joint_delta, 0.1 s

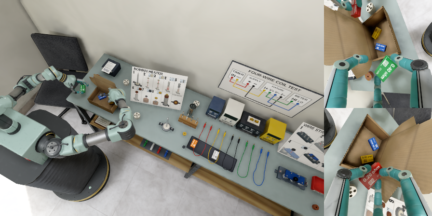R joints 103 53 -116 104 118 -42 50, 551 -183 168, 29 54 -79, 95 -6 31, 27, tips 0 -27 146, 10 6 142, -23 14 147. L joints 55 28 -47 119 94 -106 109, 506 34 177, 34 -50 -80, -94 -18 -29, 63, tips 0 41 147, 30 -17 146, -37 -23 147. Torso joints 371. Base. Camera 7 -792 1442, 43 16 -89, 44 -90 5

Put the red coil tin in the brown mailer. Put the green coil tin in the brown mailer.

R500500500501499501501485t501512495i500500500m511486493 L509442493436463502483486t500493499i498501499m508509498 B500500500
